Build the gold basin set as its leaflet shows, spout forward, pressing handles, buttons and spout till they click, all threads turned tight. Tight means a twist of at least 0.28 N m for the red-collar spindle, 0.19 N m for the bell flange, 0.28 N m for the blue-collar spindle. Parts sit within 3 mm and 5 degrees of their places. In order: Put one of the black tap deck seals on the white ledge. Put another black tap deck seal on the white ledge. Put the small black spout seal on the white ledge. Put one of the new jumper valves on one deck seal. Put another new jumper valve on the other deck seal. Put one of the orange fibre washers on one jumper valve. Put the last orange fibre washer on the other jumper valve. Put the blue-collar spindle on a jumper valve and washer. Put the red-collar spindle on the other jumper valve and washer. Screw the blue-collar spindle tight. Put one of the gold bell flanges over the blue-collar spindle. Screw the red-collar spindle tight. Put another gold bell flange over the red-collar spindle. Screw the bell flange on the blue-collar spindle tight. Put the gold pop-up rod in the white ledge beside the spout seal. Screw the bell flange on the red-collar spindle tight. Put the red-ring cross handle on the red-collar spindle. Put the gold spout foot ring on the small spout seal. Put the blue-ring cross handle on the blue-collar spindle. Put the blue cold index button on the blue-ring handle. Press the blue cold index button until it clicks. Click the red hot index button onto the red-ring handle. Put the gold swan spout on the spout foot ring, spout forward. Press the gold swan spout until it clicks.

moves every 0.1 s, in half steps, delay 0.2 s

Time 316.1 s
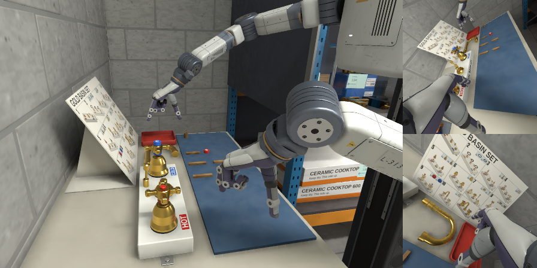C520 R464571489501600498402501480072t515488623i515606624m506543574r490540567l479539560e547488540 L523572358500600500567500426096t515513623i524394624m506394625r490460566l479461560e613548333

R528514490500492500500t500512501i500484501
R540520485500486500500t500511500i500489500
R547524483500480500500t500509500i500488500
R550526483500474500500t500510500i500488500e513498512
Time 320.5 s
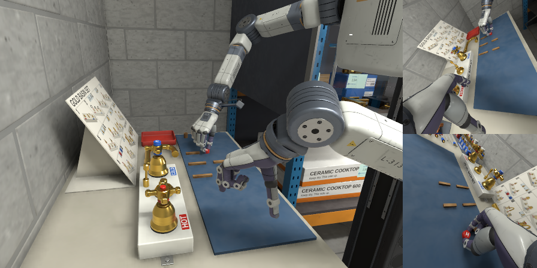C520 R505597474500600500445500416007t515531624i516561625m506543572r490540564l479539558e550491542 L523571358500600500567500426096t515513623i524394624m506394625r490460566l479461560e613548333

R500464494m500500497r500500497l500500498
R495434479t501512496i502488496m500500497r500500497l500500498
R486420447500502500500t501507498i501493498m500500497l500500498
R481426416500504500500t500506498i500494498m500500497r500501498l500501498
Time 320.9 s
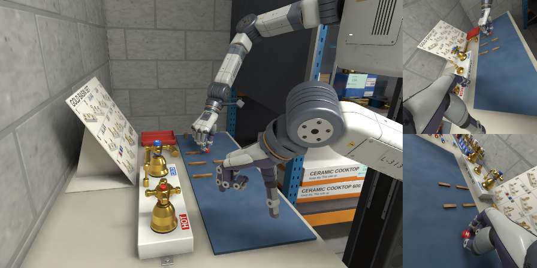C520 R505595474500600500445500416006t515532624i516561625m506543569r490540561l479540555e551490543 L523572358500600500567500426096t515513623i524394624m506394625r490460566l479461560e613548333

R476438395500506500500m500500497e463504467
R474450391500506500500m500501498l500501499e452510452
R471456385500506500500r500501499e446514441
R473464387500508500500e447520434
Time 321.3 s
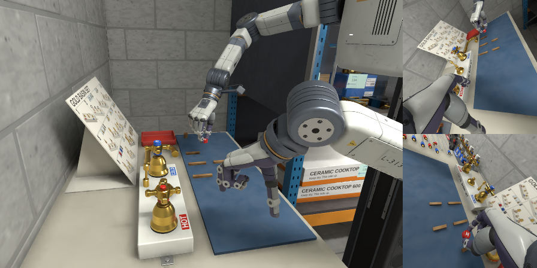C520 R502581460500600500443500418007t515531624i515562625m507544565r490540558l479541552e549488541 L523571358500600500567500426096t515513623i524394624m506394625r490460566l479461560e613548333

R472468384500510500500e445520424
R472470384500510500500t501507499r499502499e447518418
R472472381500510500500e450516409
R471476383500512500500e454514405
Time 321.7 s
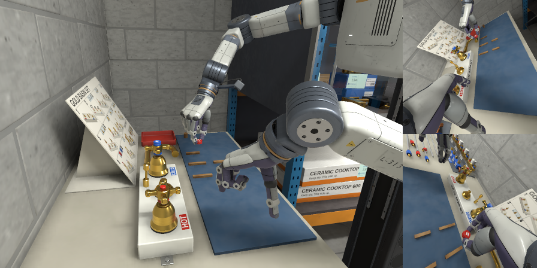C520 R496572434500600500438500421008t515531624i515562625m507544564r490541557l478541552e535492523 L523571358500600500567500426096t515513623i524394624m506394625r490460566l479461560e613548333

R472478381499512501500e458512398
R471480383500510503500
R471480383500510503500
R474484382500510500500i501493498
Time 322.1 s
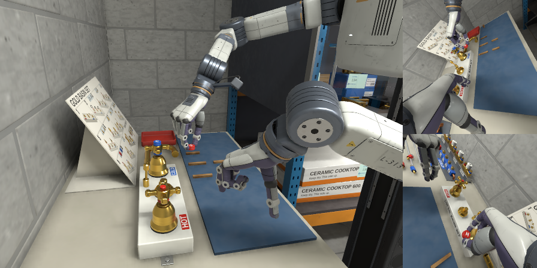C520 R492568414501600500433500426008t515531624i515562625m507544564r490543557l478541552e529494509 L523572358500600500567500426096t515513623i524394624m506394625r490460566l479461560e613548333

R474486380500508500500t501509497i502491497m500500499
R472490381500508500500t501511497i502489497e492500374
R471492380499506501500t501513496i502488496l500501499e500498371
R473494387500506503500t501514496i502486496
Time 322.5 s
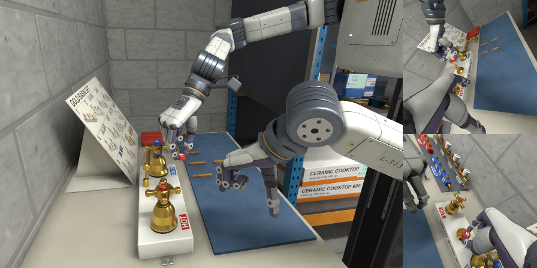C520 R487565391500600500429500430008t515531624i516562625m507544564r490543557l478541552e524496486 L523571358500600500567500426096t515513623i524394624m506394625r490460566l479461560e613548333

R478498402t501516495i502485495m500501500
R482502425r500500499
R489504461499502501500t502516495i502485495
R495502488
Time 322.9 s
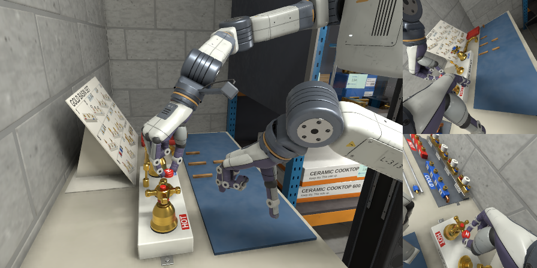C520 R482564368500600501426501433007t515532624i516561625m507545563r490543556l478542551e526496461 L523572358500600500567500426096t515513623i524394624m506394625r490460566l479461560e613549333

R499500501t502512496i502488496
Rt501507498i501493498
Rt501506498i501494498
hold
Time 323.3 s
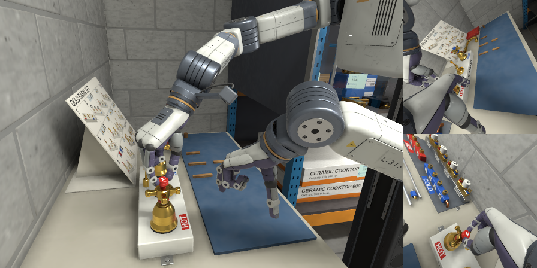C520 R480564363500600500425500433007t515532624i515562625m507545563r490543556l478542551e528497455 L523571358500600500567500426096t515513623i524394624m506394625r490460566l479461560e613548333

Rr500500501l501499501
hold
R499502504497500500500
R499506504494500500500
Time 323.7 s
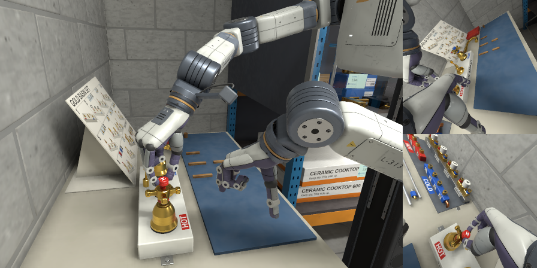C520 R481564363500600500425500433008t516531624i515562625m507545563r490543556l478542551e528497455 L523572358500600500567500426096t515513623i524394624m506394625r490460566l479461560e613549333

R499512504
R500514500
R499512499
R499508499
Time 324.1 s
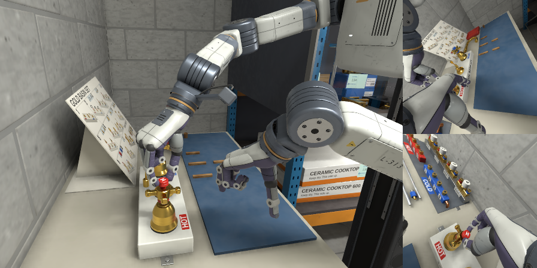C520 R480566364500600497425498433008t516531624i515562625m507545563r490543557l478541552e528499456 L523571358500600500567500426096t515513623i524394624m506394625r490460566l479461560e613549333

R500504500
hold
hold
hold
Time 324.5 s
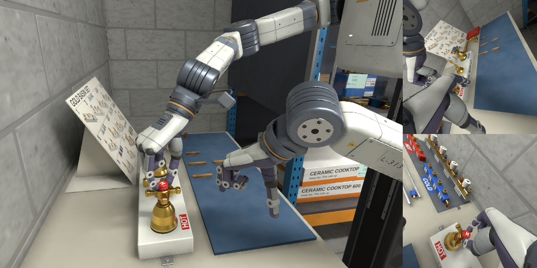C520 R480567363499600498425498433008t516531624i515562625m507545563r490543557l478541552e528499456 L523572358500600500567500426096t515513623i524394624m506394625r490460566l479461560e613549333

Rt500507499m500499501
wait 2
Rt500503499i501497499
Rt500500499i500499500m500501499
Rt500498500i500502500
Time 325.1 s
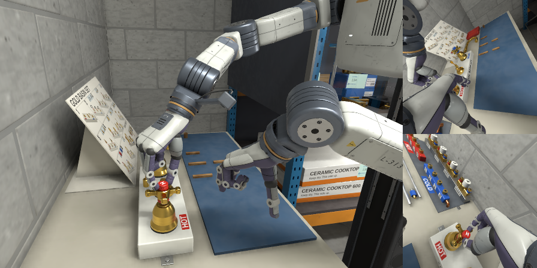C520 R480567363499600497425498433007t515531624i515562625m507544564r490543557l478541552e528499456 L523571358500600500567500426096t515513623i524394624m506394625r490460566l479461560e613549333

Rt500496500i499504500
Rt500496500i500504500
Rm500499501r500500501l500500501
Rt500498500i500502500m500499505r500500503
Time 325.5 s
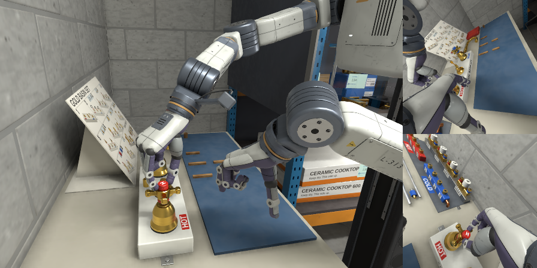C520 R480567364499600498425498433013t515528624i515565625m507545563r490543557l478541552e528499456 L523572358500600500567500426096t515513623i524394624m506394625r490460566l479461560e613549333

Ri500502500m500498507r500500504l500498505
Rt500499500m500499507r500498506l500499504
Rm500500505l500499502
R500496500t500499500m499500504r500500502l500500502
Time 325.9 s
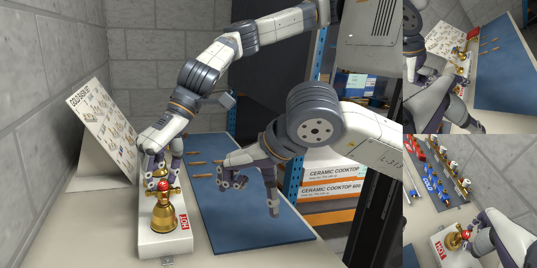C520 R480567364499600498425498433015t515526624i515568625m507544567r490543559l478541553e528499456 L523571358500600500567500426096t515513623i524394624m506394625r490460566l479461560e613549333

R500490500r500500502
R499484501m500500502r500500502
R499480501l501500502
R500484500t500504500i499496500r500499501l501499502
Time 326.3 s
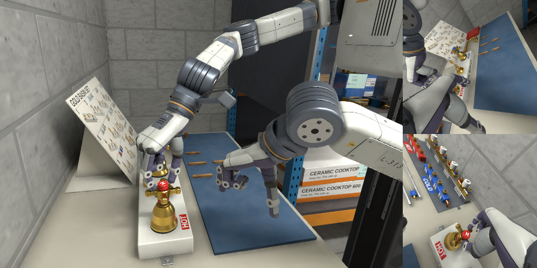C520 R480566363499600497425498433016t515525624i515569625m506543573r490541564l478540557e528499456 L523572358500600500567500426096t515513623i524394624m506394625r490460566l479461560e613549333

R500490497
Ri500496500
R500500497t500503500i501496500
R501502499t500503500i501496500
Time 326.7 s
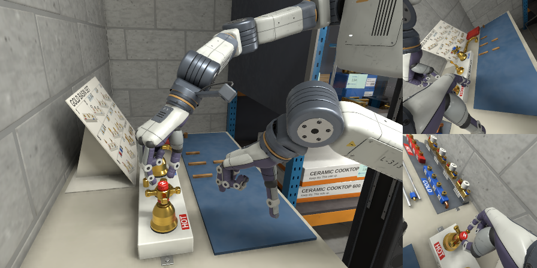C520 R480563363499600497425498433012t515528624i515566625m507543574r490540566l479539559e528498457 L523571358500600500567500426096t515513623i524394624m506394625r490460566l479461560e613549333

Rt500503500i500496500
Rt500503500i500496500
Rt500503500i500496500
R500504500t500503500i501496500
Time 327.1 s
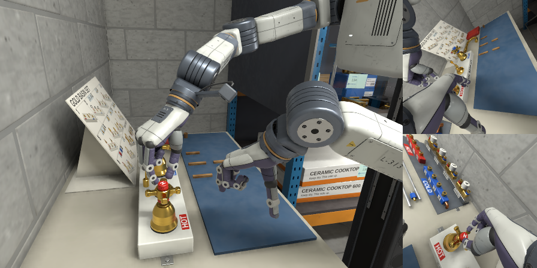C520 R480563363499600497425498433007t515531624i516562625m507543574r490540566l479539559e528498457 L523572358500600500567500426096t515513623i524394624m506394625r490460566l479461560e613549333

R500510500t500503500i501496500
R500518500t500503500i501496500
R500526500t500498500i500496500
R501536501i500496500
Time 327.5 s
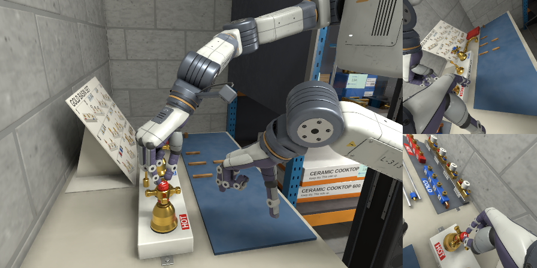C520 R480564363500600498425498433001t515534624i516557625m507543574r490540566l479539559e528498456 L523571358500600500567500426096t515513623i524394624m506394625r490460566l479461560e613549333

R501548501i500496500
R503556503t501506499i501495498
R504560504t502514497i502491496m500500497r500500497l500501498
R504552504t502520494i503486493l501500497
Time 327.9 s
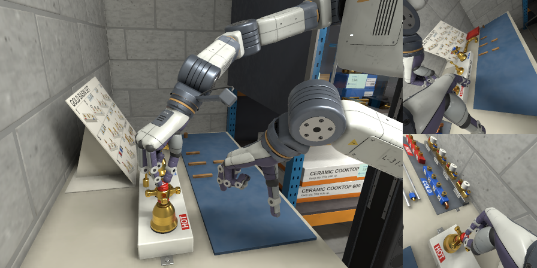C520 R480565362498600496426496433001t515532624i516552625m507543574r490540566l479539559e529499455 L523571358500600500567500426096t515513623i524394624m506394625r490460566l479461560e613548333

R503536503m500500497r500500497l501501497
R501518501t502516495m500500497r500500497l501501498
R504502501m500500497r500500497l501501498
R504490501
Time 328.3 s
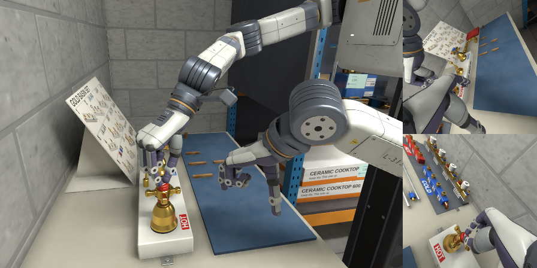C520 R480565363498600496425496434000t515536624i519553625m507543571r490540563l479540556e529500456 L523571358500600500567500426096t515513623i524394624m506394625r490460566l479461560e613549333

R506486500m500500497r500500497l500500498
R506484500m500500497l500500498
R504484498m500500497r500501497l500500498
Rm500500497l500501498
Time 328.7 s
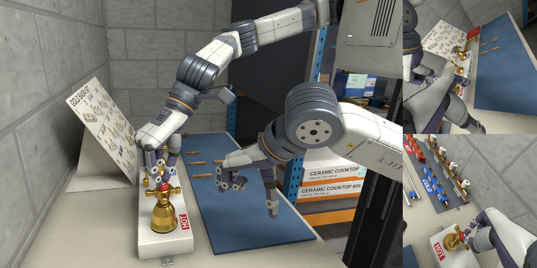C520 R480564363500600498425498433000t515540623i520550624m507544567r490540560l479540554e528499457 L522572358500600500567500426096t515513623i524394624m506394625r490460566l479461560e613549333

Ri500488495m500501498
Rt501500502i497501502m500500510r500500508l500499507
hold
Rt501502501
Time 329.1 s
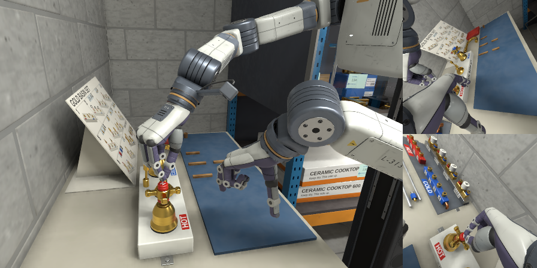C520 R480563363499600497425498433000t514541623i521549624m507544564r490541557l479541552e528498457 L523571358500600500567500426096t515513623i524394624m506394625r490460566l479461560e613548333

Rt501504499i499497499
Rt502505498i501495498m500500498r500500499l500500499
Rm500500497r500500497l500500498
Rm500500497l501500497
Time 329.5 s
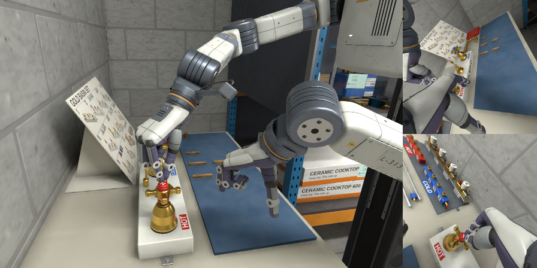C520 R480563363499600497425498433000t514540625i517552626m507543574r490541566l479539559e528498457 L523571358500600500567500426096t515513623i524394624m506394625r490460566l479461560e613548333

Rt501505499m500500497r500500497
Rm500500497r500501498l500501498
hold
Ri500496499
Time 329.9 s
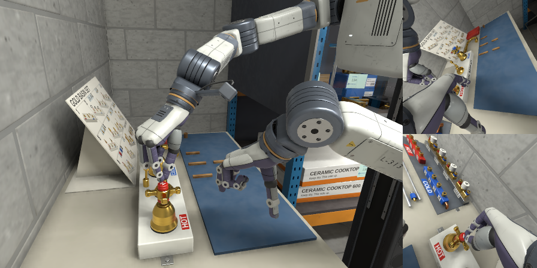C520 R480563363499600498425498433000t514540624i517551625m507544570r490541562l479539556e528498457 L523572358500600500567500426096t515513623i524394624m506394625r490460566l479461560e613549333

Rt501504498m500500499
hold
hold
hold
Ri501497499
Rt502504499
hold
hold
Rt501504499
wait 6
R500490500t501503499
R500478500
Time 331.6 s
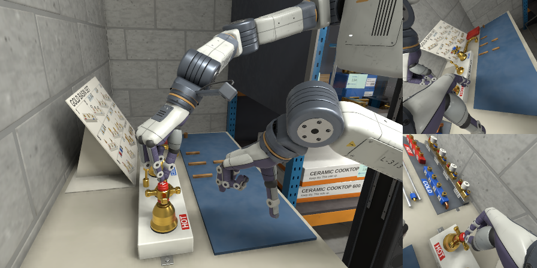C520 R480563363499600498425498433000t514540624i517551625m507544568r490541561l478540555e528498457 L523571358500600500567500426096t515513623i524394624m506394625r490460566l479461560e613549333

R500472500
R500478500
R500488500
R500494500
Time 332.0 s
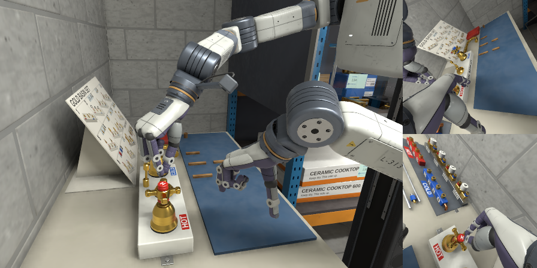C520 R480559363499600497425498433000t514539624i517551625m507544568r490541561l478540555e527497457 L523571358500600500567500426096t515513623i524394624m506394625r490460566l479461560e613548333

Ri500498499
hold
hold
Rt501503499i500499500
Rt500490502i499516503m499501507r499499502
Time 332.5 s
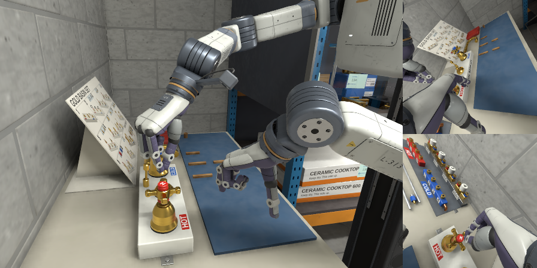C520 R480558363499600498425498433000t514540624i517551625m507544568r490541561l478540555e527496458 L523571358500600500567500426096t515513623i524394624m506394625r490460566l479461560e613549333

Rt500464503i498546501m498513530r499501520l502497507
Rt500442495i502567489m497549546r497525547l500506534
Rt501438483i505562479m498574534r495570547l495542549
Ri506534483m499572510r496587522l488581525
Rt499477485i503514489r500565497l491578494
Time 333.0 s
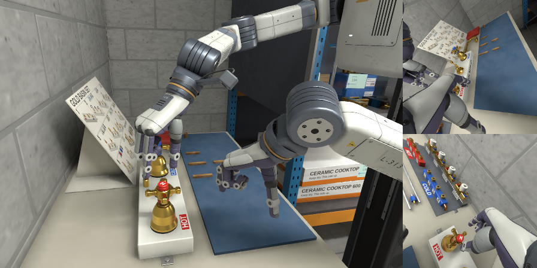C520 R480558363499600498425498433053t514508627i515595627m505556599r489542584l479536567e527496458 L523571358500600500567500426096t515513623i524394624m506394625r490460566l479461560e613549333

Ri501506494l495545479
Ri500502497m500506497r502509495
Rt500499498l500504496
Rl500502498
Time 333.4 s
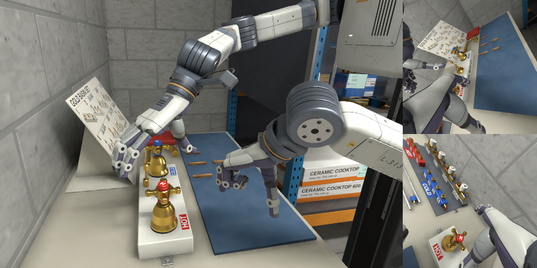C520 R480558363499600498425498433096t514465608i521629609m504627610r487627607l469621588e527496458 L523572358500600500567500426096t515513623i524394624m506394625r490460566l479461560e613549333

Rt501500499
Rt501500500
R498506517t501504505i500493505m500495504r500494505l501496505
R493516547500502500500
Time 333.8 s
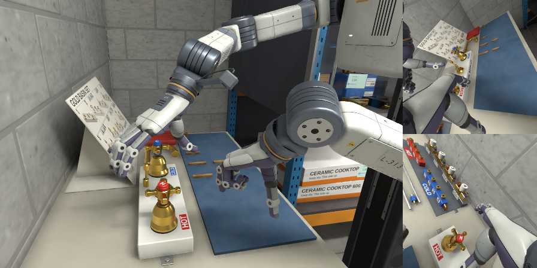C520 R480558363499600498425498433096t514464606i521630607m504630608r488631605l469625584e527496458 L523572358500600500567500426096t515513623i524394624m506394625r490460566l479461560e613549333

R487528580500506500500t500504504i500494505m500495504r500494505l501495505
R483534603500510500500t500503503i500496503m500496504r500496503l501497504e491512591
R484536614500512497500t500503502i500498502r500497502e494510597
R482536616500514497500t500503502e499510594
